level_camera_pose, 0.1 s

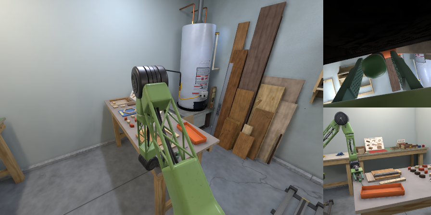R 91 656 710, 69 40 60, -65 0 76, 56. Base. Camera 670, 0 38 92, 100 0 0
R523664427569540560435500576056 B500500500

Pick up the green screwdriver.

R523664427569540560435500576016
